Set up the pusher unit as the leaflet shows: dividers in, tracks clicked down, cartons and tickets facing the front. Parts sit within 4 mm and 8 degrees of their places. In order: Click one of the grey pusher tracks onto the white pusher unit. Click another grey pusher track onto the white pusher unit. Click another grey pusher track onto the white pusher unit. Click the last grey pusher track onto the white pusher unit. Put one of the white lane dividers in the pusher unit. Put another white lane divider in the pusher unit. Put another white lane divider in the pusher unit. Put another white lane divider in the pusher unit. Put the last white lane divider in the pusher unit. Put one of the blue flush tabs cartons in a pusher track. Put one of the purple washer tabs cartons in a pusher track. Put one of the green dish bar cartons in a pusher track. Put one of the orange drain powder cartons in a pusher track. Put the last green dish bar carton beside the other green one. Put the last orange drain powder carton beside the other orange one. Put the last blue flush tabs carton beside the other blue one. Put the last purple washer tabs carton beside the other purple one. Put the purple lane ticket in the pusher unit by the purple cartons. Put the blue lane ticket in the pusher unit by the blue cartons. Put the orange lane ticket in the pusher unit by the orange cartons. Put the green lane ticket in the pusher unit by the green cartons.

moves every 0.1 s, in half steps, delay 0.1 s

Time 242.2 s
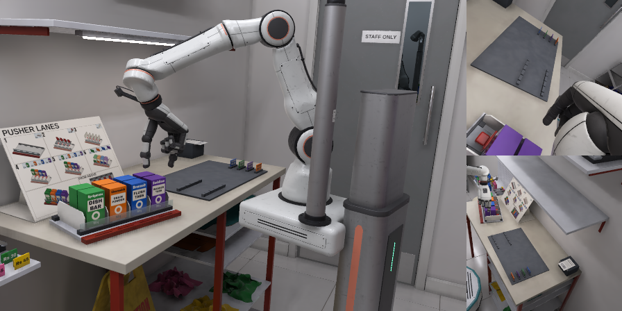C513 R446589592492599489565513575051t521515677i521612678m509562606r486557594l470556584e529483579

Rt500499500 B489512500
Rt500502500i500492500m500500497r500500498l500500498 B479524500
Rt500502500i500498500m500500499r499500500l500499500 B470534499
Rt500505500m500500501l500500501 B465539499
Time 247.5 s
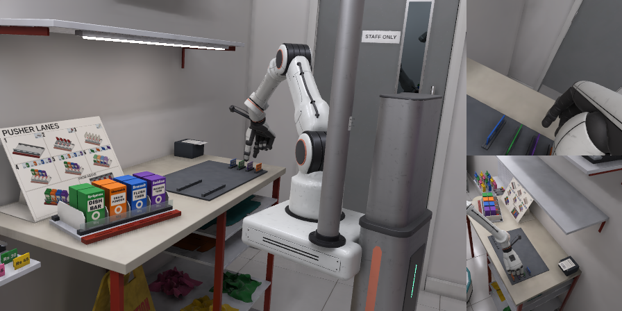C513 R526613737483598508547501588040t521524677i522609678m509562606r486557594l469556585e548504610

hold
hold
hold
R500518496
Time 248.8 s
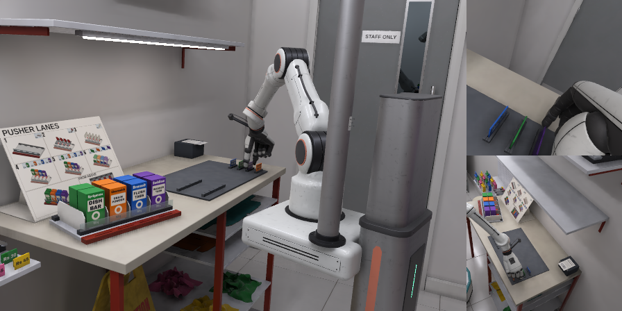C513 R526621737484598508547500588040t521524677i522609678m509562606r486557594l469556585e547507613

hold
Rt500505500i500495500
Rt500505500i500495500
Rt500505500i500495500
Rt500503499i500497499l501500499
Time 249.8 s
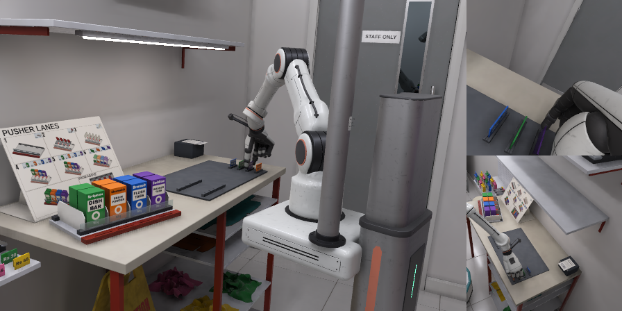C513 R526621737484598508547500588028t522532676i522602678m509561601r486557590l470556581e547507613

R500470498r500500496l501501497
R500454498m500500496r499501496l500501497
R499448494m500500496r499501496l500501497
R492448481
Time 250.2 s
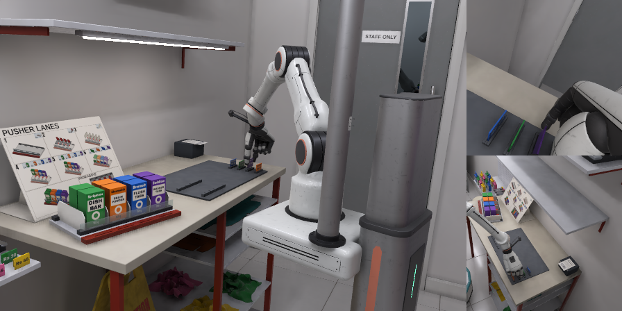C513 R526616737484598508547500588028t522532676i521602678m509561596r486557586l470557577e548505611

R481460459502502500500m500501496r500501496l500501497
R465466427
R452466397502504498500
R444470380m500502498r500502498l500501498
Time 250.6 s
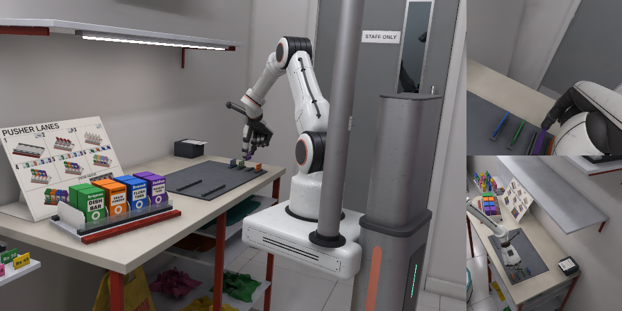C513 R522607728484598510548499588029t522532676i521602678m509562591r486558581l469559574e547497603

R441474374500504498500
R441478372500504498500
R441476372500504498500
R441478372
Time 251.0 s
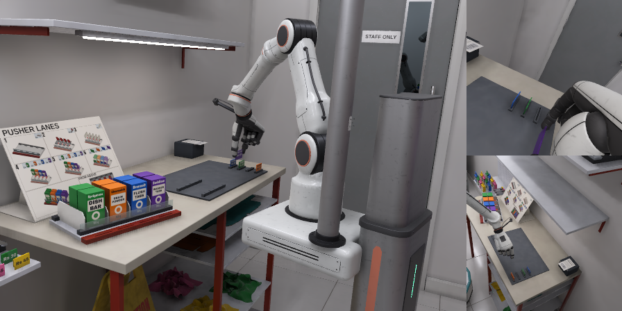C513 R510601702485598514551495586030t522532676i521602678m509564589r486560579l469560572e546486584

R443478374498502498500
R441476372498504498500
R441476376498504500500
R441476374498502500500
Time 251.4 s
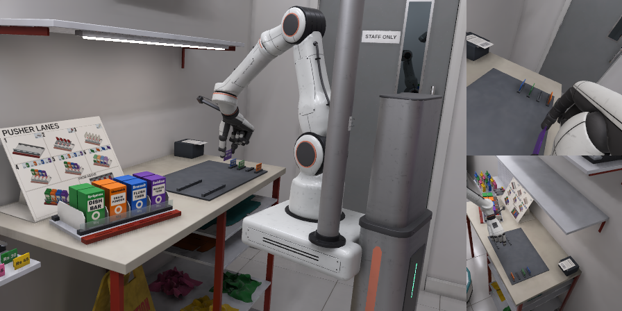C513 R496595672487598517554492584030t522532676i521602678m509564589r486560579l469560572e549480564

R443476374498502498500
R441476372498504498500
R439480374498504498500
R441482376
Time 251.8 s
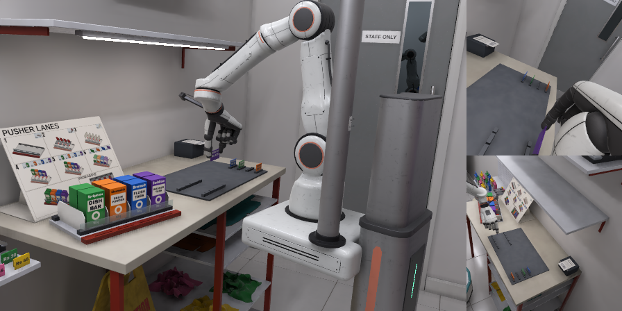C513 R486590648489597519556490582030t522532676i521602678m509564589r486560579l469560572e551478556

R441484374496502500500
R441486374498504498500
R437490371498506498500
R439498374498506498500t500514497r499501500
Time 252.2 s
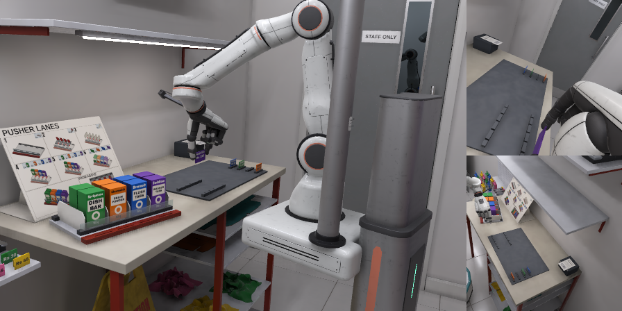C513 R474586621491597522558488580030t522532676i521602678m509564589r486560579l469560572e550478552

R439508374498504498500
R443524376498504498500
R446542382500506498500
R454562402500506498500
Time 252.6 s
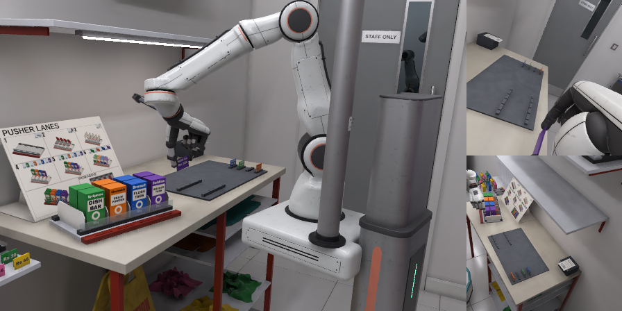C513 R461588594494597524562485577030t521532676i521602678m509564589r486561579l469560572e538480548

R462582421498504498500
R474594448498504498500
R488592470
R494570485
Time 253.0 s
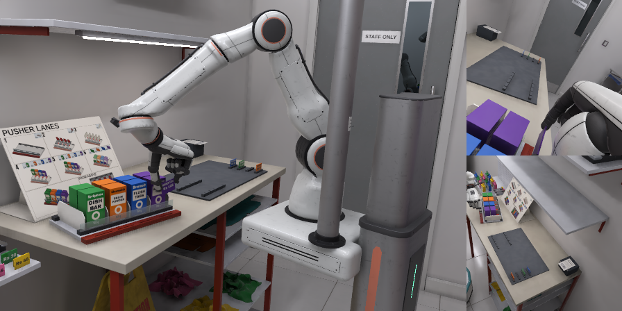C513 R454604577497596527565481574030t521532676i521602678m509564589r486561579l469560572e520488543

R499544496498500502500
R502522500
hold
hold
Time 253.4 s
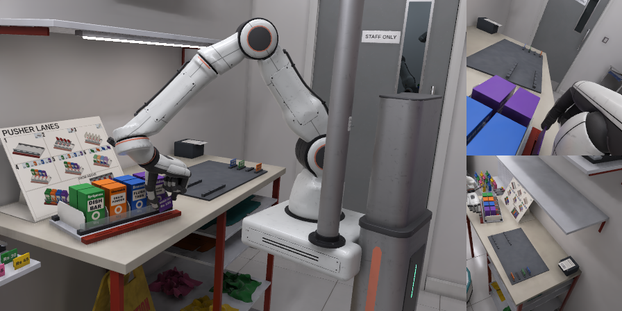C513 R453615575497596527565481573030t521532676i521602678m509564589r486561579l469560572e513493541

hold
hold
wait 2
R504500502
hold
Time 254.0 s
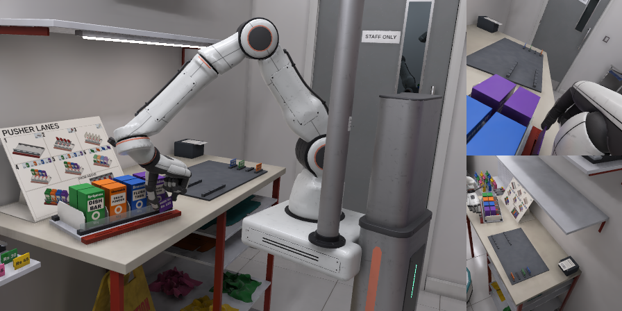C513 R453615575497596526565482574030t521532676i521602678m509564589r486561579l469560572e514492541

hold
hold
R502508500498500500500
R500518502
R500518502
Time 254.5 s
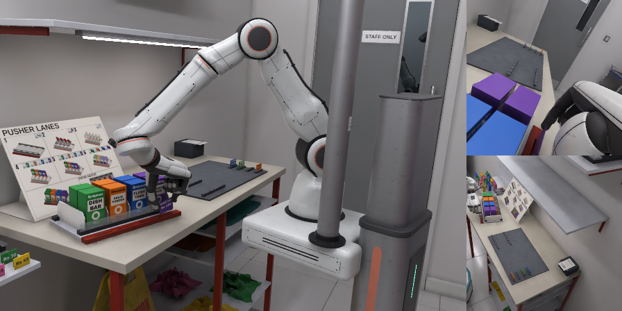C513 R453617575497597526565482574030t521532676i521602678m509564589r486561579l469560572e513493541

R502512500
R500506498
R500502496
R500502498496500503500
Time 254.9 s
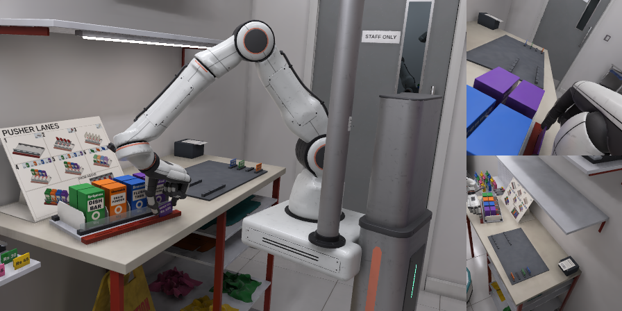C513 R452619575497597526565482574030t521532676i521602678m509564589r486561579l469560572e511494541

R504502502491500507500
R505502505491500509500
R505502505493500507500
R506502503495500505500
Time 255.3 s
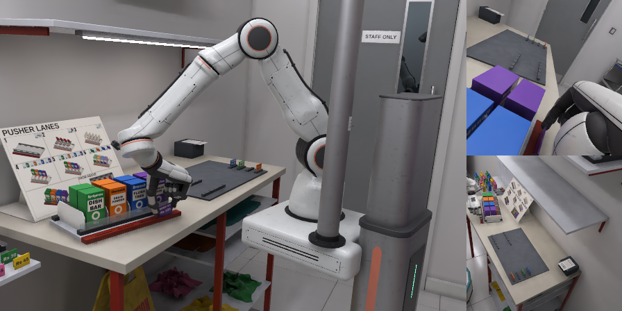C513 R453620575493598521566489574030t521532676i521602678m509564589r486561579l469560572e514492542

R502500502498500502500
R502498500
R502498500
Rt501510498i502489498
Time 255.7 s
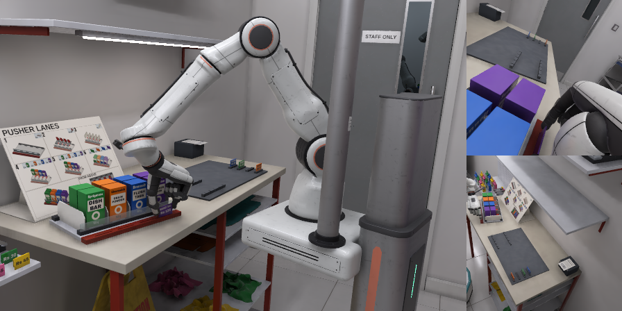C513 R453621576492598519566491575030t521532676i521602678m509564589r486561579l469560572e515492543

Rt500504500i500496500
R502500500t500499500i500501500
Rt500499500i500501500
R502496500t500498500i500502500
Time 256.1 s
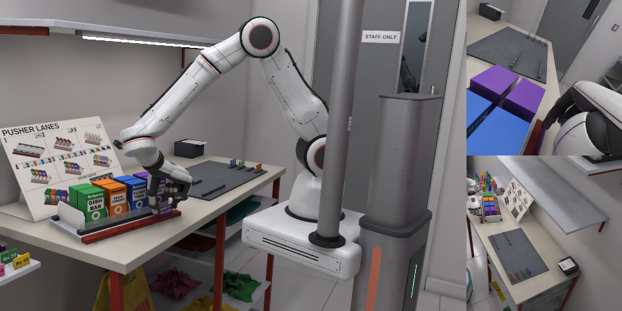C513 R453621575492598519566491575032t521531676i521604678m509564589r486561579l469560572e515492543

Rt500498500i500502500
R502494502t500494500i500505500m500499503r500499502l500499502
R502492502i500504500m500499508r501496505
R502486500m500499508r500497509l501497507
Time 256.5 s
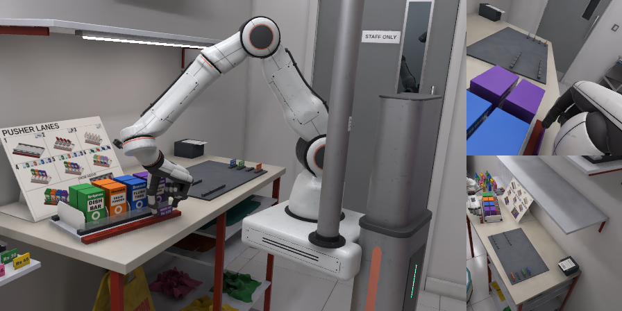C513 R453620576492598519566491575037t521527676i521607678m509563590r486560580l468559573e515491543

R502480500t501498500m500500509r500499506l502496506
R504474500m500500508r500500504l501498507
R504464500m500499507r500500503l501499505
R502454500l500501504
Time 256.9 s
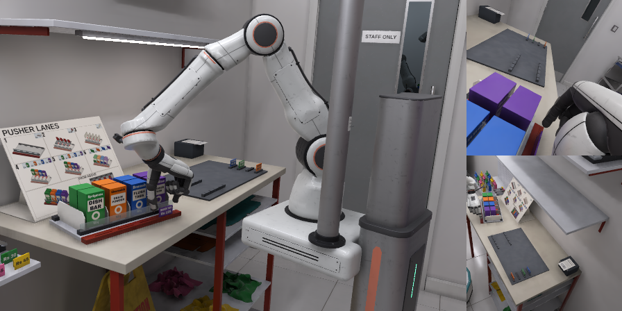C513 R453615576492598519566491575040t522524676i521609678m509563602r486557588l469555580e517490543

R502436500m500499502r500500503l501500503
R503424504m500500501r500500503
R508422519498498500500r500500503
R515430540498496500500
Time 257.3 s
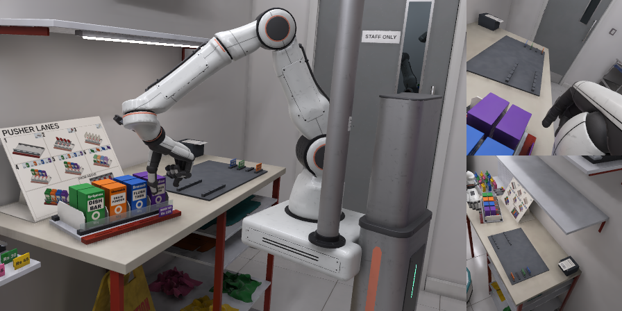C513 R453601576492598519566491575040t522524676i521609678m509562605r486557592l470555584e525486544

R527438576500496502500
R537446605500496502500
R543460624500496502500
R543474626500494502500
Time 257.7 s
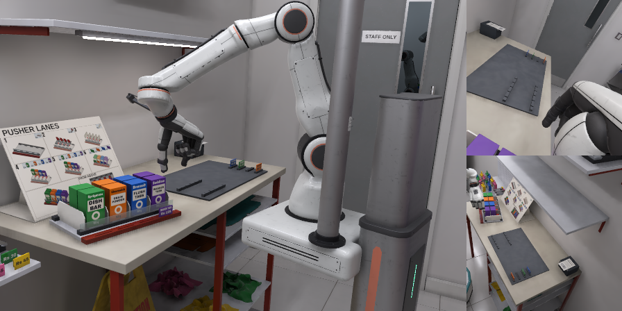C513 R459589594490598516563494578040t522524676i521609678m509562605r486557593l470555584e538481549

R546484633
R546492633502496500500
R546502633502496500500
R546508635502496502500
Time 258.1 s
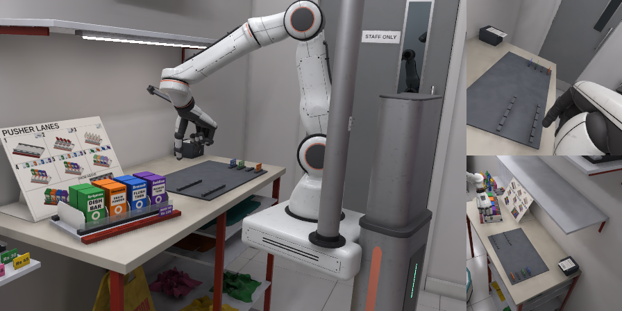C513 R467586622488598514560496580040t522524676i521609678m509562605r486557593l470555584e546479553

R546514633502496502500
R546518631504496500500
R546522631504496500500
R544524630502496502500
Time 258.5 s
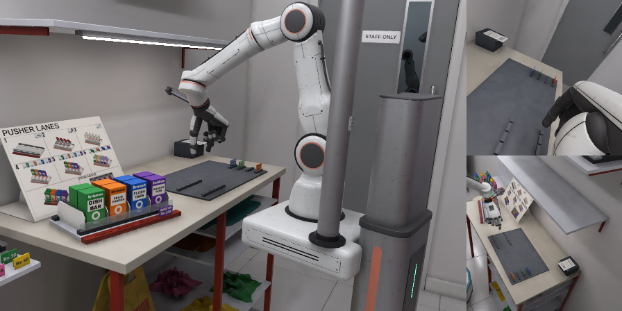C513 R476590650487598512557497582040t522524676i521609678m509562605r486557593l470555584e545480560

R544526630502496502500
R544530630504496500500
R544530630504496500500
R544530630504496502500
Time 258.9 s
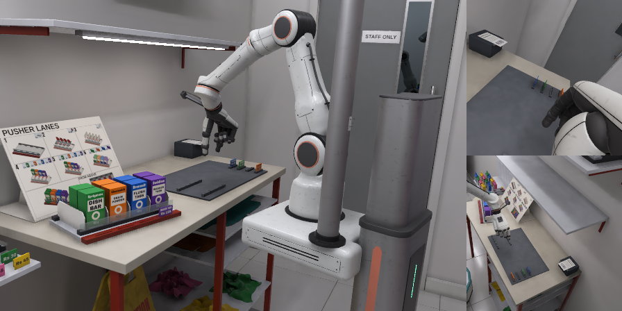C513 R485596678486598510553499585040t522524676i521609678m509562605r486557593l470555584e541483572

R546530631502496502500
R545528626
R544526628504498502500
R544524632504496502500
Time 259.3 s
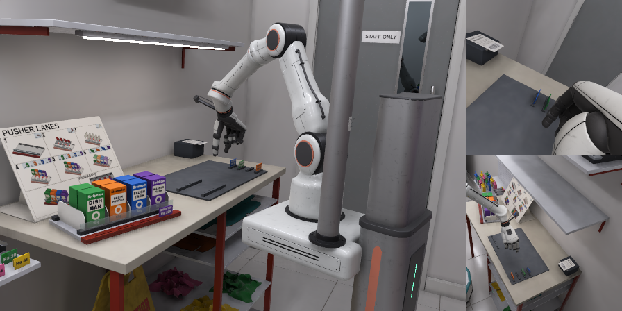C513 R494602706485598509551500586040t522524676i521609678m509562605r486557593l470555584e538491588

R544524630502496502500
R544522628
R540524616504498500500
R536526603
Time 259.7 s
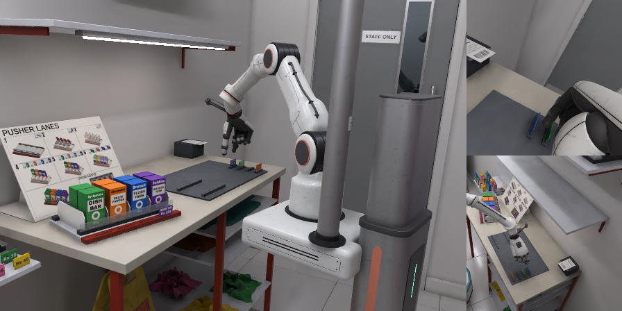C513 R503607734484598507548502588040t522524676i521609678m509562605r486557593l470555584e538504607

R524526567
R513524538
R502514514
hold
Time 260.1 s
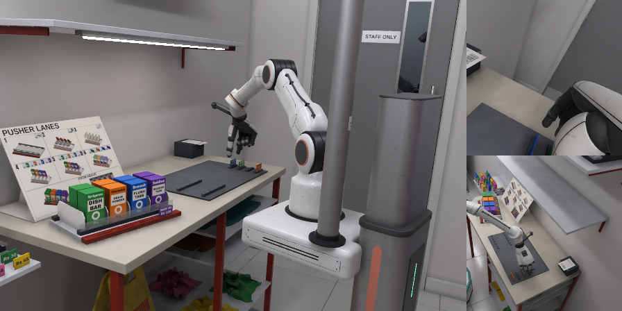C513 R507612747484598507548501588040t522524676i521609678m509562605r486557593l470555584e539517618

R498498498
hold
hold
hold
R499498496
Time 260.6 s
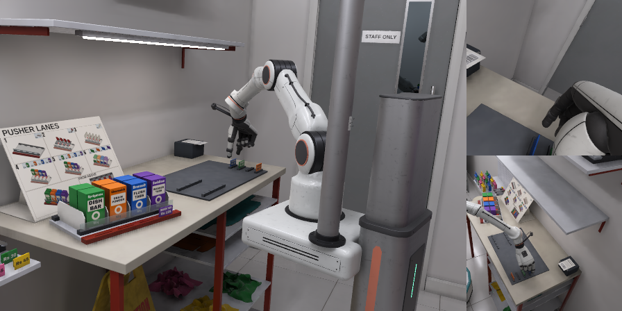C513 R507613748484598508548500588040t522524676i521609678m509562605r486557593l470555584e539517618

R497496496
R499496496
hold
hold
hold
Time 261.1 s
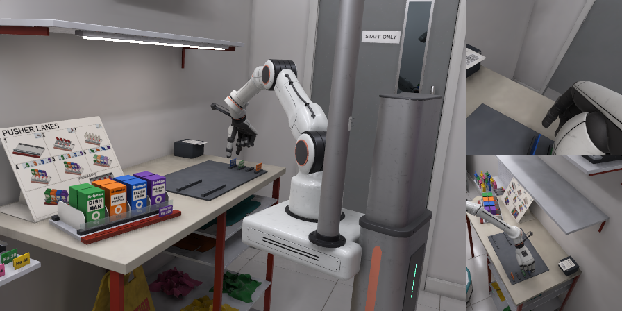C513 R506612747484598509548500588040t522524676i521609678m509562605r486557593l470555584e539517618

R500516496
R500536496500498500500
R500542496
R500530498
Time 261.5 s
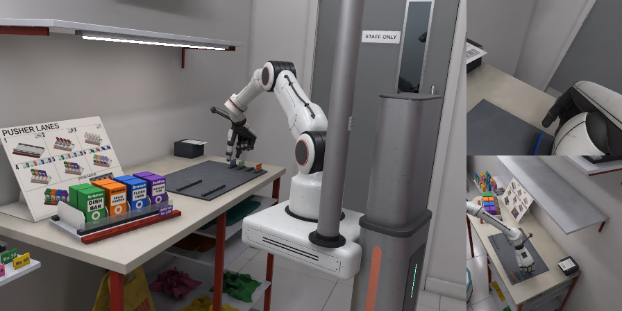C513 R506618747484598508547501588040t522524676i521609678m509562605r486557593l470555584e538518619

R500514498
hold
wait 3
Rt500505500i500495500
hold
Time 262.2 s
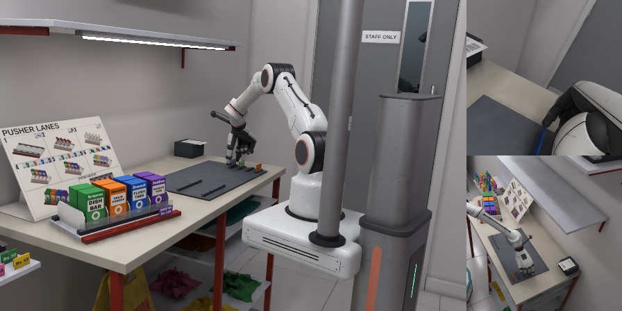C513 R506621747484598508547500588040t522524676i521609678m509562605r486557593l470555584e538520620

Rt500505500i500495500
Rt500504500i500495500
Rt500504500i500495500
Ri500495500
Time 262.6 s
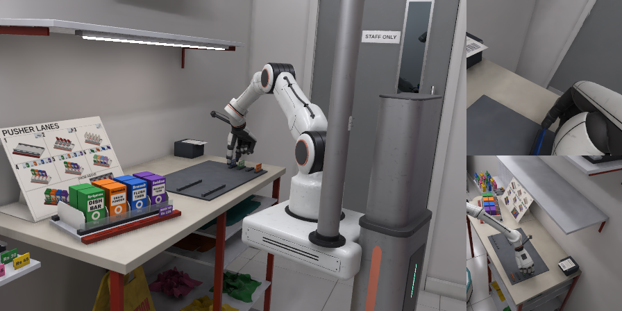C513 R506621747484598508547500588032t522530676i521603678m509562605r486557593l470555584e538520620

Rt500502500i500497500
Rt500508499i501492499m500500497r500500497l500500498
Rt501513498i502486497m500500495r500500496l501500496
Rt501514498i502485497r500500496
R500492498t501516497i501484497m500500495r500500496l501501496
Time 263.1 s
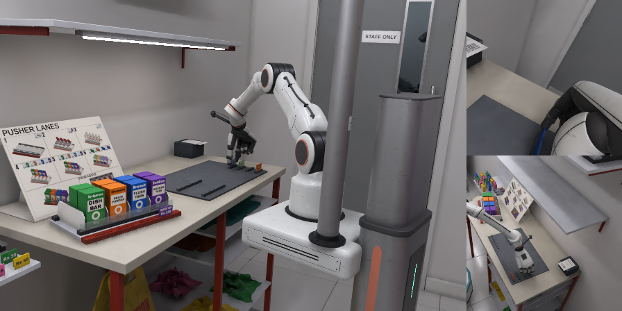C513 R506621747484598508547500588030t521531677i522601678m509562601r486557590l470556582e538520620

R500480498m500500496r500500496l501501496
R500462498m500500496r500501496
R500446496m500500496r500501496l500501497
R498444488m500500496r499501496l500501497
